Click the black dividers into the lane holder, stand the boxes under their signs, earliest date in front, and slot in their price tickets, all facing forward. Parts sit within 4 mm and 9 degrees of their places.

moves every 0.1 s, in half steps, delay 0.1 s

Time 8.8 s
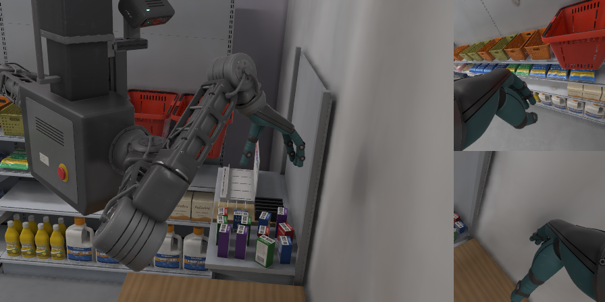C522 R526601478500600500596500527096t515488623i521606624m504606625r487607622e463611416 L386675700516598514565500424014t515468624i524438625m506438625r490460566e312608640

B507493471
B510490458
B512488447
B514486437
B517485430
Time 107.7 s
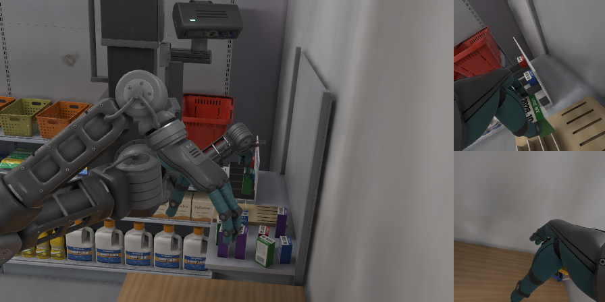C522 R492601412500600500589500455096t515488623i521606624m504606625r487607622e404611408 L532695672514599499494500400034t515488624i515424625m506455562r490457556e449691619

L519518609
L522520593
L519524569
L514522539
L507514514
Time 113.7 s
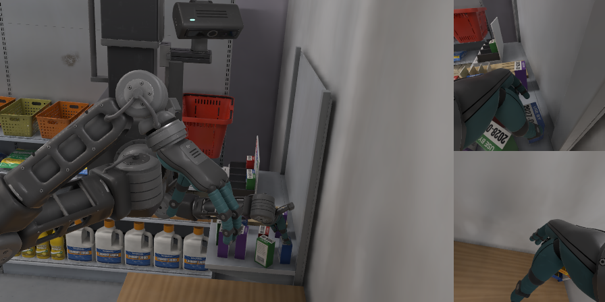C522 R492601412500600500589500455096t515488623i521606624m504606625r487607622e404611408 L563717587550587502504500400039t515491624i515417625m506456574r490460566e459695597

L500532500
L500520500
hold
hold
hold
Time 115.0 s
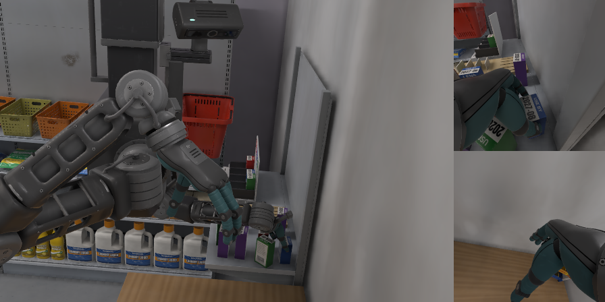C522 R492601412500600500589500455096t515488623i521606624m504606625r487607622e404611408 L563722587550587502504500400033t515487624i515421625m506456573r490460566e458695597

L500486502t501488499i501513499m500500497r500500497
L498462508t501487499i501512498m500500497r500500497
L497434522m500500497e509498516
L492414542m500500497r500500497e509498528
L491406562e508498534
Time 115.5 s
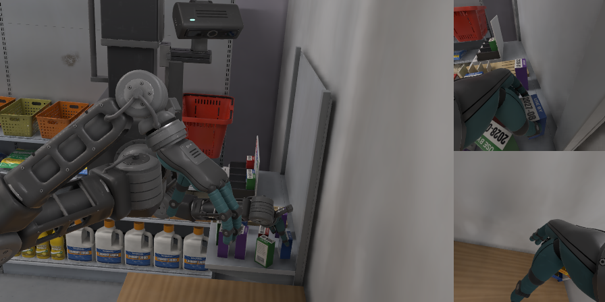C522 R492601412500600500589500455096t515488623i521606624m504606625r487607622e404611408 L563715588550587502504500400032t515486624i515423625m506456568r490460561e458695598

L487408573m500500497r500499497e506496536
L486416581e502494542
L482426591500502500500e496494548
L479444601m500499498r500499499e484494553
L473462607e470492553
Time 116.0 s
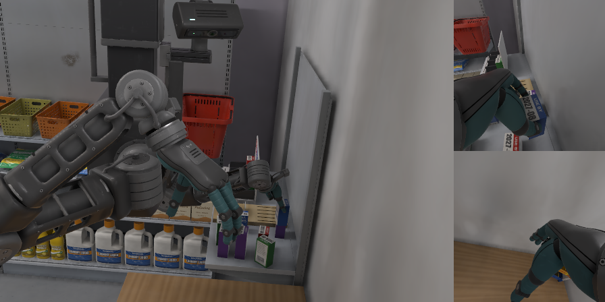C522 R492601412500600500589500455096t515488623i521606624m504606625r487607622e404611408 L559693607550586501503500400032t515486624i515423625m506456565r490459557e459694608

L467478612502502500500e456490554
L463490612e444488551
L459498614500502500500e438486547
L459500612500502500500e434482541
L455502612e434480535
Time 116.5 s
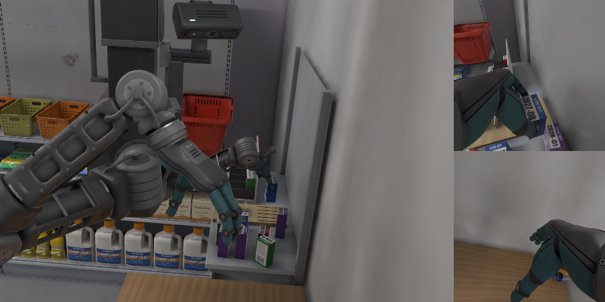C522 R492601412500600500589500455096t515488623i521606624m504606625r487607622e404611408 L549687638550587500501500400032t515486624i515423625m506455563r490458556e444690623

L453500610502502500500e435480527
L451500608e439480523
L449500606500502500500e443478519
L449500608500502500500e449478516
L449502608e453478514
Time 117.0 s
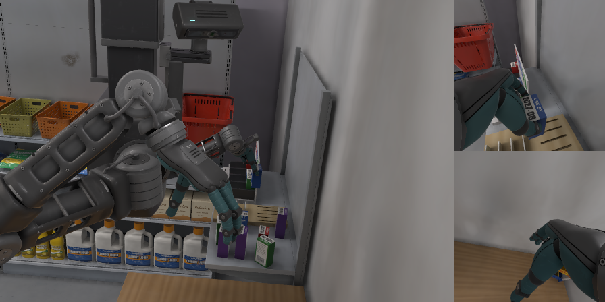C522 R492601412500600500589500455096t515488623i521606624m504606625r487607622e404611408 L537687666550587499498500400032t515486624i515423625m506455563r490458556e428685629

L449506608502502500500
L451512606
L457522608
L463530608500502500500e483482521
L479538605e495482528
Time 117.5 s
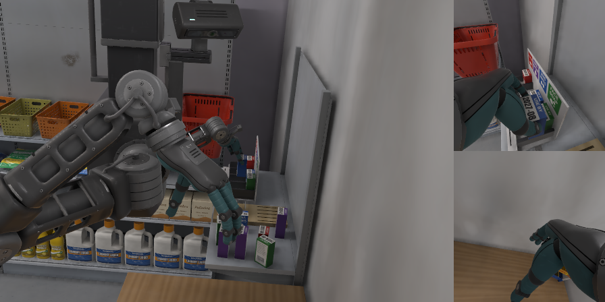C522 R492601412500600500589500455096t515488623i521606624m504606625r487607622e404611408 L525690691550587499497501400032t515486624i515423625m506455563r490458556e422681631

L496548598e513486531
L518556579
L529558555502500500500
L525544529
L514524509
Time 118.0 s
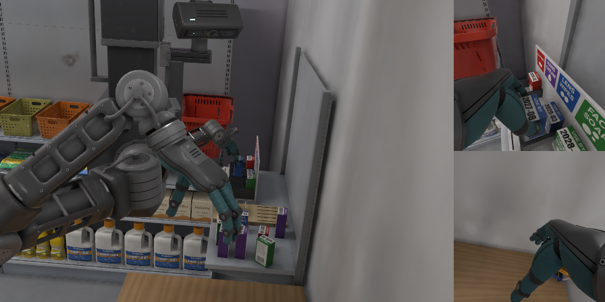C522 R492601412500600500589500455096t515488623i521606624m504606625r487607622e404611408 L525702714550587498495501400032t515486624i515423625m506455563r490458556e425678638

L504506500500500500500
L500500500
hold
L504510500
L510528500500502500500
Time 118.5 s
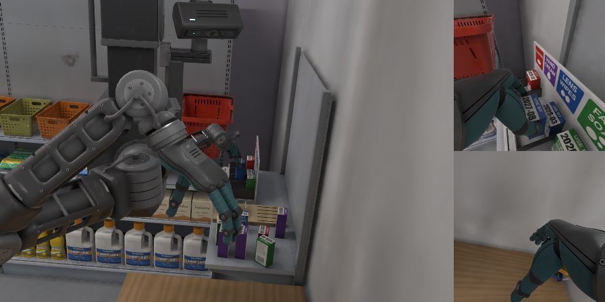C522 R492601412500600500589500455096t515488623i521606624m504606625r487607622e404611408 L527705715550587498495501400032t515486624i515423625m506455563r490458556e427679639

L512544499
L510550500
L504546500
L502538500
L500524500
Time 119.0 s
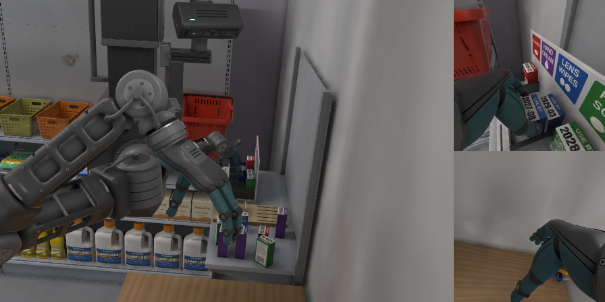C522 R492601412500600500589500455096t515488623i521606624m504606625r487607622e404611408 L529715715550587498494501400032t515486624i515423625m506455563r490458556e430680637

hold
L500502500t500488498r499499499
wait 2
Lt500494500i501506500
Lt500500501i500499500r501501501
Lt500502500i500498500
Lt500504500i500496500
Lt500504500i500496500
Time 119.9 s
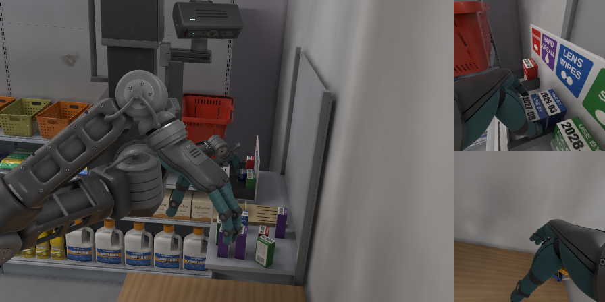C522 R492601412500600500589500455096t515488623i521606624m504606625r487607622e404611408 L529718715550587498495501400036t515488625i515421625m506455563r490458556e430681636

Lt500502500i500496500m500500501
Lm500501505r500501504
Lt500499500m500500506r500502506
L500486500m500500506r500502506
L500462500m500500506r500501505e493490512
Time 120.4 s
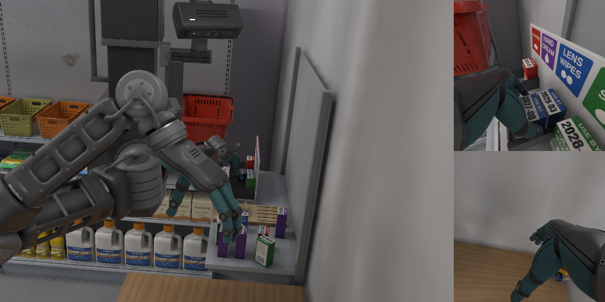C522 R492601412500600500589500455096t515488623i521606624m504606625r487607622e404611408 L529718715550587498495501400040t515491625i515416625m506456568r490459561e430681636

L497448488m500501505e484490509
L493452468r500500502
L489466440498506500500
L486474423498518502500r500500501
L488478420500530504500
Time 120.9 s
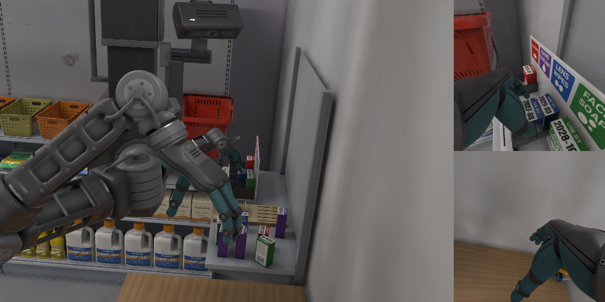C522 R492601412500600500589500455096t515488623i521606624m504606625r487607622e404611408 L528707707550587496492501400039t515490625i515416625m506457574r490460565e423680634

L491484424502538506500e446474502
L493488428502540506500e449466512
L495490432500542506500e455464516
L495492438500542506500
L497494440502542506500
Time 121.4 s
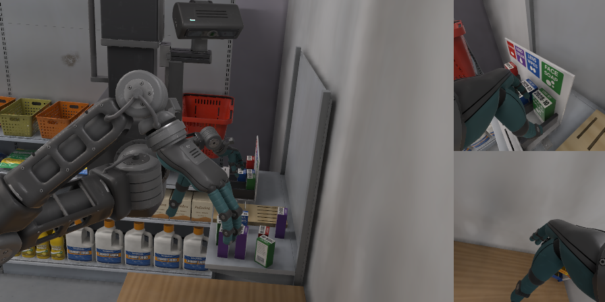C522 R492601412500600500589500455096t515488623i521606624m504606625r487607622e404611408 L526704689542589484463501407039t515490625i515416625m506457574r490460566e413674635

L499498440502540506500
L501502442502540506500
L501504442502540504500
L501504444504540504500
L503506444504540504500
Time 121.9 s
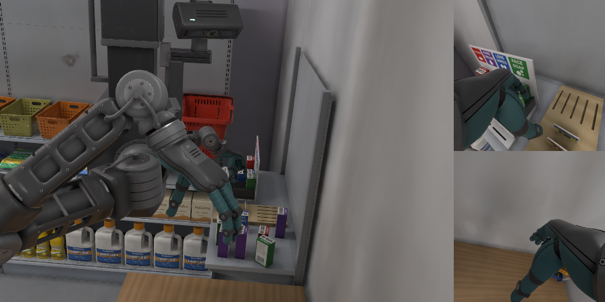C522 R492601412500600500589500455096t515488623i521606624m504606625r487607622e404611408 L525704673530592473432501426039t515490625i515416625m506457574r490460566e407666640

L505506444504542504500
L503508442504542504500
L503506442504540504500e503470530
L503508440504540502500e507472530
L505508438506540502500
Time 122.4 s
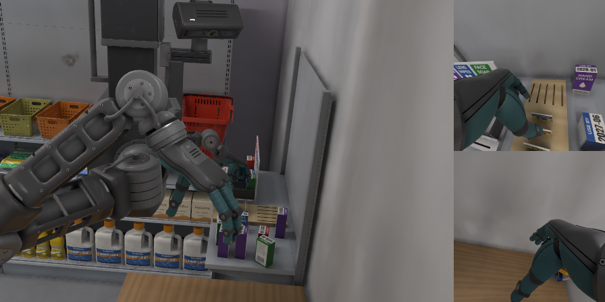C522 R492601412500600500589500455096t515488623i521606624m504606625r487607622e404611408 L525706658516594469410500455039t515490625i515416625m506457574r490460566e406659646

L503510436506540502500
L505510432506540502500
L505512432504540502500
L505514430504538500500
L503518436504530500500
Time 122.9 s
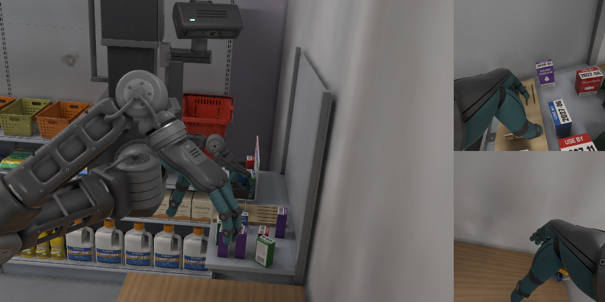C522 R492601412500600500589500455096t515488623i521606624m504606625r487607622e404611408 L526709639502596472400500493039t515490625i515416625m506457574r490460566e411654654

L502524448502516500500
L500522466500506500500
L499514484
L500504496
hold
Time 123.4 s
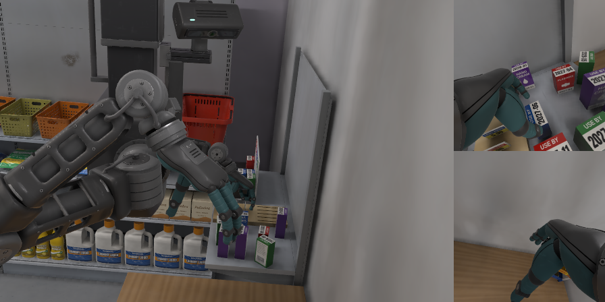C522 R492601412500600500589500455096t515488623i521606624m504606625r487607622e404611408 L526714630499596473400500504039t515490625i515416625m506457574r490460566e414655655

hold
hold
hold
L500500502
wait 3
L500518498
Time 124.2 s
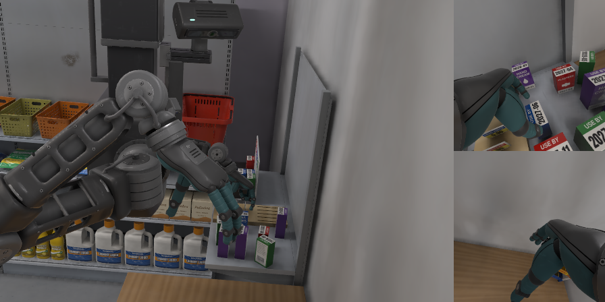C522 R492601412500600500589500455096t515488623i521606624m504606625r487607622e404611408 L527714630499596473400500504039t515490625i515416625m506457574r490460566e414655655

L502532496502498500500
L502538496
L502532498500498498500
L500522502
hold
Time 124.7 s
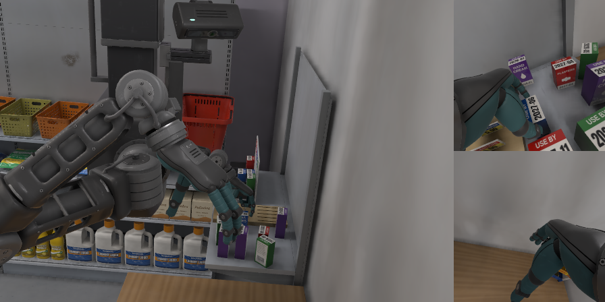C522 R492601412500600500589500455096t515488623i521606624m504606625r487607622e404611408 L527721629500596473400501503039t515490625i515416625m506457574r490460566e414657654

hold
hold
Lt500496500i500505500
hold
Lt500496500i500505500
Lt500497500i500505500
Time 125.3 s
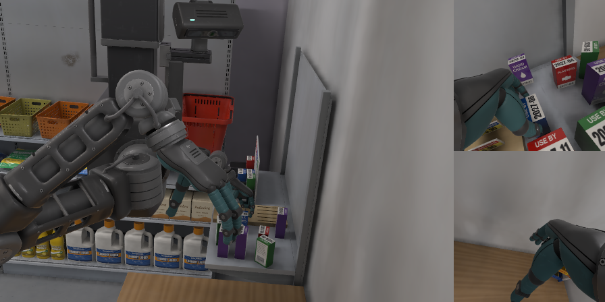C522 R492601412500600500589500455096t515488623i521606624m504606625r487607622e404611408 L527721630500596473400501503034t515487625i515421625m506457574r490460566e414658653

Lt500498500i500503500
Lt501493499i501507499m500500498r500499498
Lt501489499i502511499m500500497r500500497
Li501511499m500500497r500500497
L502492498t500487498i501512498m500500497r500500497
L504476498500502500500m500500497r500500497
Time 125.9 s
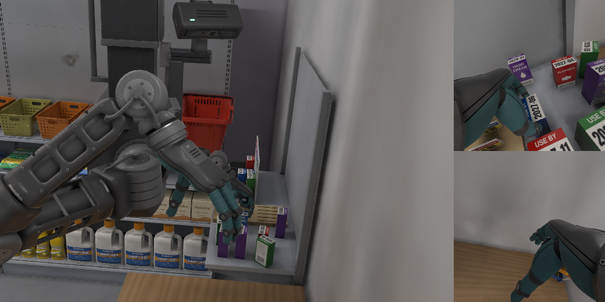C522 R492601412500600500589500455096t515488623i521606624m504606625r487607622e404611408 L527721630500596473400501503032t515487624i515423625m506457571r490460563e414658653

L506470498500512500500m500500497r500500497
L508480498500530500500
L510492498500544500500t501488499m500500497r500499497
L512496497500554500500
L512496495500560500500m500500497r500499498
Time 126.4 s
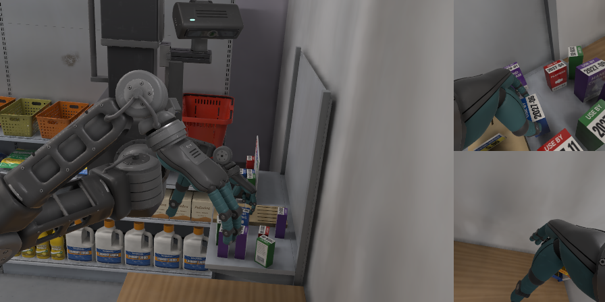C522 R492601412500600500589500455096t515488623i521606624m504606625r487607622e404611408 L529717629493596475405501530032t515486624i515423625m506456566r490459558e423651662

L510498496500562500500
L510498496500562500500m500499498r500499499
L508498496500562500500
L510498496500562500500
L510500496500562500500
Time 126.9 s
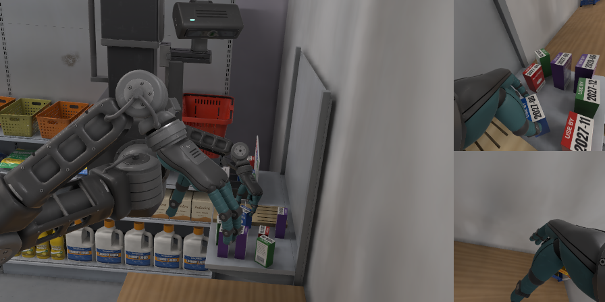C522 R492601412500600500589500455096t515488623i521606624m504606625r487607622e404611408 L530716628481597482431500572032t515486624i515423625m506456563r490458556e437649667

L510498498500562500500
L508498498500560502500
L508500500500560502500
L508502500500560500500
L510502502500554500500
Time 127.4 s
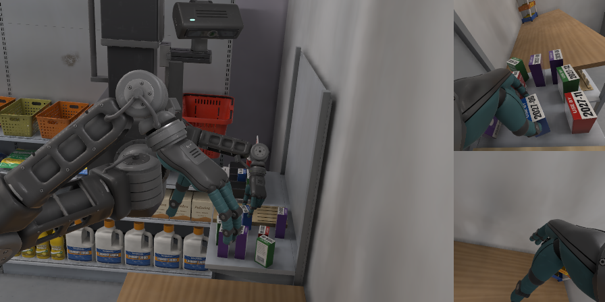C522 R492601412500600500589500455096t515488623i521606624m504606625r487607622e404611408 L532717628474596496483500599032t515486624i515423625m506455563r490458556e457656664

L508506502500542500500
L506506502500526500500
hold
hold
hold
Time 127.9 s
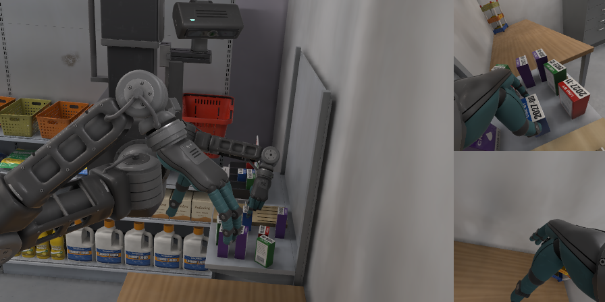C522 R492601412500600500589500455096t515488623i521606624m504606625r487607622e404611408 L533717629473596501504500600032t515486624i515423625m506455563r490458556e464659661

L500508498
L500516496502498500500
L500522496
L500520500
L500512502t502488499r499499499
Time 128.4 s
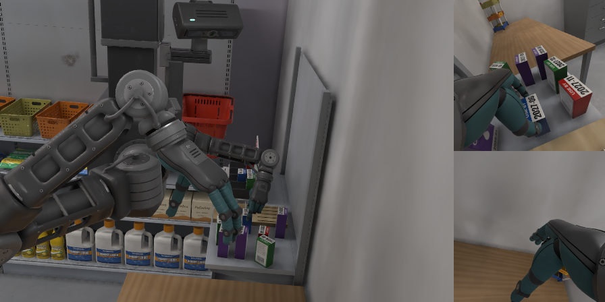C522 R492601412500600500589500455096t515488623i521606624m504606625r487607622e404611408 L533721629473596502503499600032t515486624i515423625m506455563r490458556e464660661

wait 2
Lt500494500i500506500
Lt499500500i500499500r501501501
Lt499502500i500498500
Lt500504500i500496500
Lt500504500
Lt500502500i500497500m500500501
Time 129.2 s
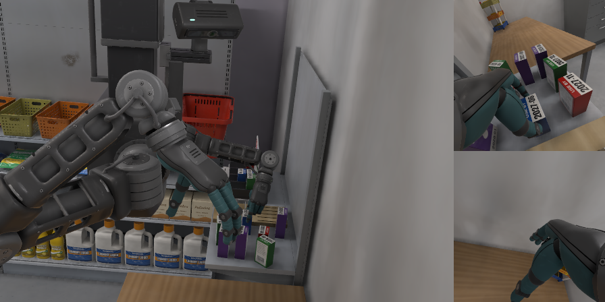C522 R492601412500600500589500455096t515488623i521606624m504606625r487607622e404611408 L533722629473596502503499600037t515490625i515419625m506455563r490458556e464660660

Li500498500m500501505r500501504
Lm500502507r500502506
L500488500t500499500i500499500m500501507r500502506
L500468500m500500506r500501505
L498462502500490500500
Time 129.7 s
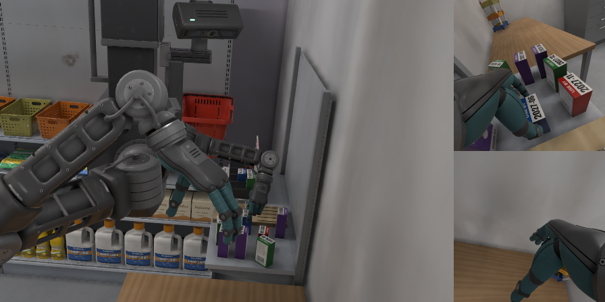C522 R492601412500600500589500455096t515488623i521606624m504606625r487607622e404611408 L533721629473596502503499600039t515491625i515417625m506457570r490460562e464660660

L498476504500476500500r500500502
L496492502498460500500
L498498502500448498500r500500501
L498500504500440498500
L498500504500438498500
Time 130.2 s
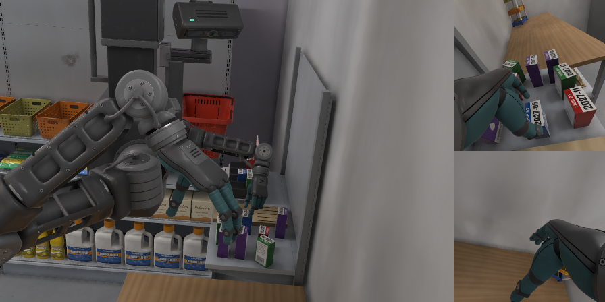C522 R492601412500600500589500455096t515488623i521606624m504606625r487607622e404611408 L533716629475597494473499596038t515490625i515417625m506457574r490460566e453654666

L498500504500438496500
L498498502502438496500
L496498502502438498500
L496500502502438498500
L496500502502438498500
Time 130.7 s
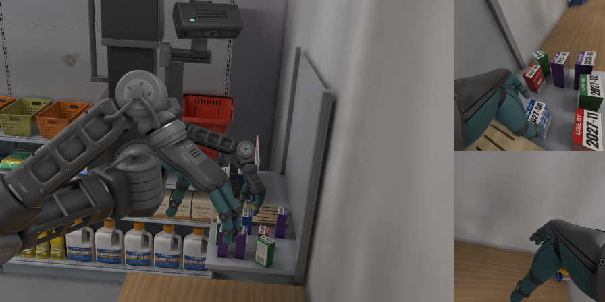C522 R492601412500600500589500455096t515488623i521606624m504606625r487607622e404611408 L533715629483597484430500572038t515490625i515417625m506457574r490460566e440647668

L496500502502440498500
L498500502504440498500
L498500500504438500500e447524474
L498498498502438500500
L498500498502438500500
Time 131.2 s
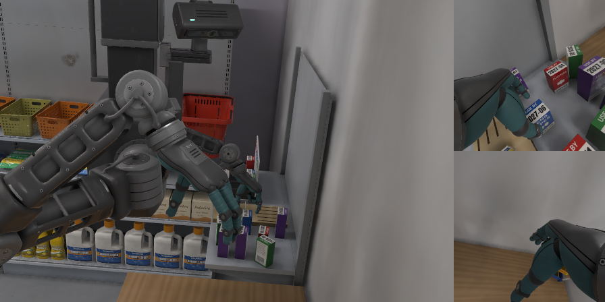C522 R492601412500600500589500455096t515488623i521606624m504606625r487607622e404611408 L533715629496598480402500520038t515490625i515417625m506457574r490460566e424649663

L498500500504438500500
L498500500504438500500
L498500498504438500500
L498500498504438500500
L498498500504438502500
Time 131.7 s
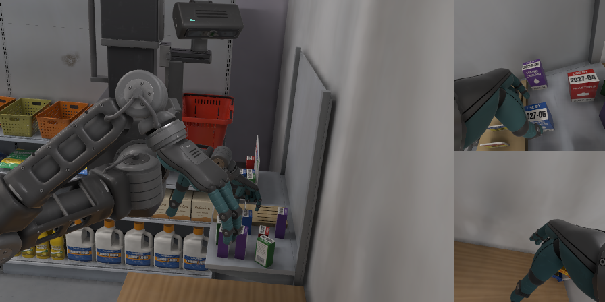C522 R492601412500600500589500455096t515488623i521606624m504606625r487607622e404611408 L532715629506598482404500471038t515490625i515417625m506457574r490460566e416664649

L500498500502438502500
L500498498502440502500
L500500498504440502500
L500500498504440504500
L500500498502438504500
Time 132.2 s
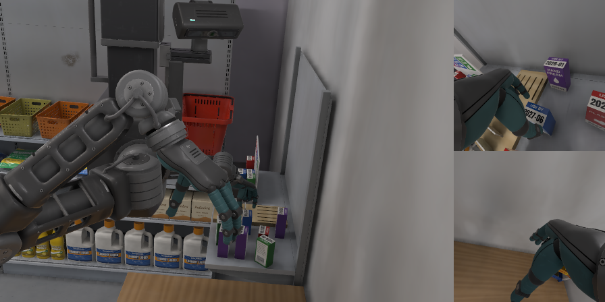C522 R492601412500600500589500455096t515488623i521606624m504606625r487607622e404611408 L532715629513598488433500425038t515490625i515417625m506457574r490460566e419681628

L500500498502438504500e549540438
L500500500502440504500
L500498500502444502500
L500500498502454502500e547520466
L500502498502468502500e534510490
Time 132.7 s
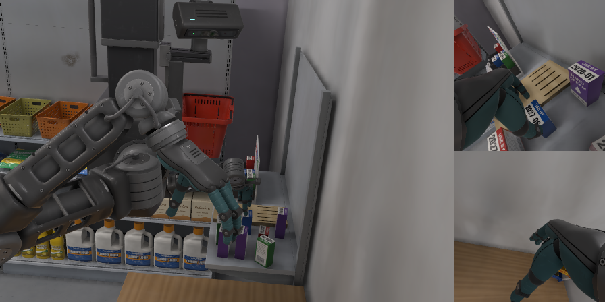C522 R492601412500600500589500455096t515488623i521606624m504606625r487607622e404611408 L532714629515599497481500402038t515490625i515417625m506457574r490460566e431691612

hold
hold
hold
hold
L498516500
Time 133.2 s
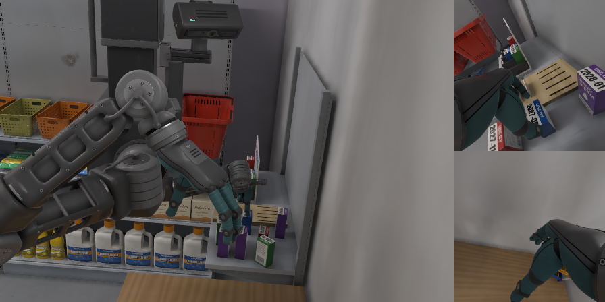C522 R492601412500600500589500455096t515488623i521606624m504606625r487607622e404611408 L532715629514599500495501400038t515490625i515417625m506457574r490460566e436692611

L498530500
L498538500500498502500
L500532500
L500518500
hold
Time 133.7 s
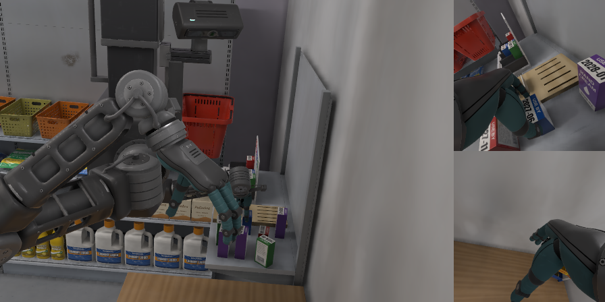C522 R492601412500600500589500455096t515488623i521606624m504606625r487607622e404611408 L532722629514599500496501400038t515490625i515417625m506457574r490460566e434692609

L500500500
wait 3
Lt500496500i500505500
hold
Lt500496500i500505500
Lt500496500i500501500
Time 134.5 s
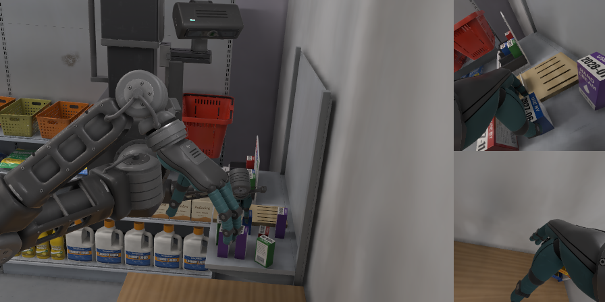C522 R492601412500600500589500455096t515488623i521606624m504606625r487607622e404611408 L532722629514599500496501400034t515488625i515420625m506457574r490460566e434692609

Lt500497500i500503500
Lt500493499i500508499m500500498r500499498
Lt501490499i501512499m500500497r500500497
Lm500500497r500500497
L500488500t501488499i502513499m500500497r500500497
L500468500m500500497r500500497
L500452506i501512498m500500497r500500497e509500512
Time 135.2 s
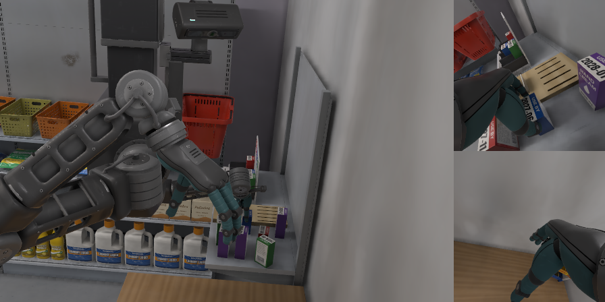C522 R492601412500600500589500455096t515488623i521606624m504606625r487607622e404611408 L532719629514599500496501400032t515486625i516423626m506457569r490460561e435692609

L497444514t500487498m500500497r500500497e509498518
L489442531e505496522
L484440547m500500497r500499498e503496524
L483444563e497494528
L481454575e493490530
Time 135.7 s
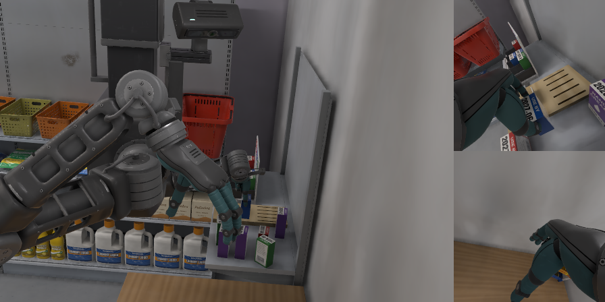C522 R492601412500600500589500455096t515488623i521606624m504606625r487607622e404611408 L529705638514599500496501400031t515486624i515423625m506457565r490459558e436691615

L478466585t501488499m500499498r500499498e485488531
L474480597e479488531
L473488607e477486531
L471494611e477486529
L471496611e479484527
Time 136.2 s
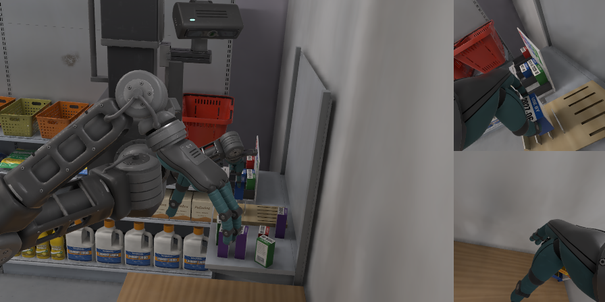C522 R492601412500600500589500455096t515488623i521606624m504606625r487607622e404611408 L522699663514599500496500400032t515486624i515423625m506456563r490458556e431688623

L471498611e483484527
L473498613e489484531
L473500613e493484532
L479502613e502484534
L487508613502500500500e512484538
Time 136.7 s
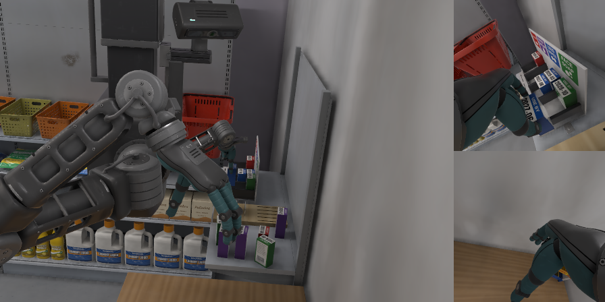C522 R492601412500600500589500455096t515488623i521606624m504606625r487607622e404611408 L516699689514599500496500400032t515486624i515423625m506456563r490458556e429685629

L499512608e520484539
L510516598e528484541
L516518577
L514524549
L509520524
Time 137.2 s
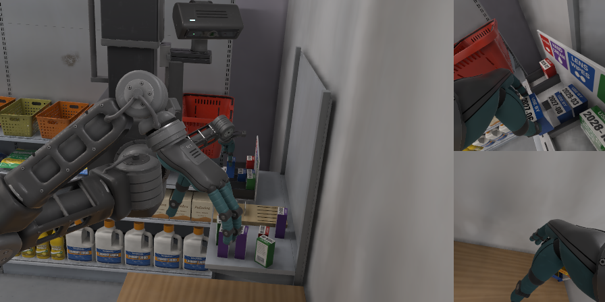C522 R492601412500600500589500455096t515488623i521606624m504606625r487607622e404611408 L517703714513599500496501400032t515486624i515423625m506456563r490458556e434681639

hold
hold
L500500500
hold
L504510500
L514528499
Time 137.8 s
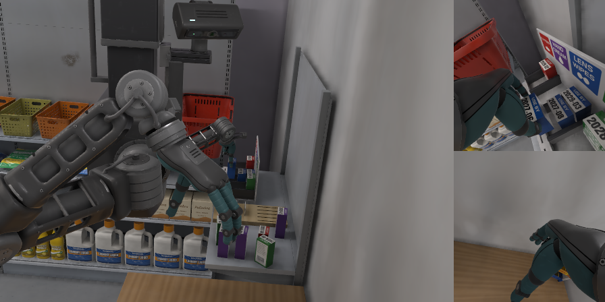C522 R492601412500600500589500455096t515488623i521606624m504606625r487607622e404611408 L517705716514599501496501400032t515486624i515423625m506456563r490458556e436680640

L518544499500500498500
L510550500
L502548500
L498538500
L500524500
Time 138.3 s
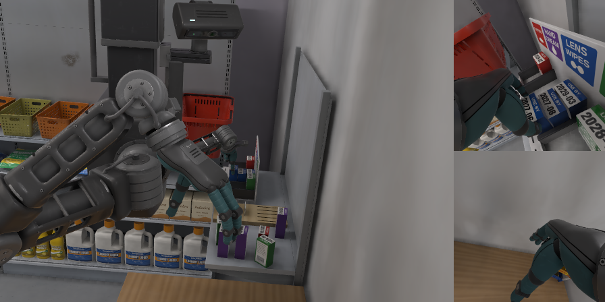C522 R492601412500600500589500455096t515488623i521606624m504606625r487607622e404611408 L520715716514599500496501400032t515486624i515423625m506456563r490458556e438682638

hold
L500502500
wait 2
Lt501494500i500505500
Lt500501500i500501500
Lt500502500i500498500
Lt500504500i500496500
Lt500504500i500496500
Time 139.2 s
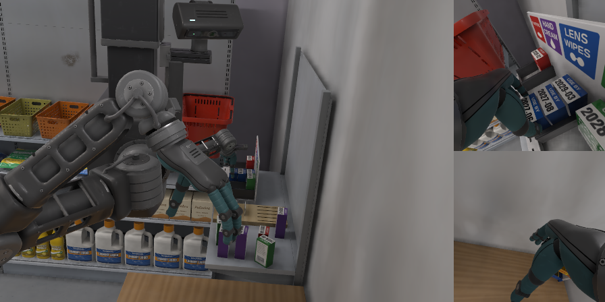C522 R492601412500600500589500455096t515488623i521606624m504606625r487607622e404611408 L520718716514599501496501400035t515488625i515422625m506456563r490458556e438683637

L500500500t500503500
Lt500501500i500498500m500501505r500501504
Lt500499500m500501506r500502506
L500488500i500499500m500499507r500502506
L500464500i500499500m500500506r500501506e497490512
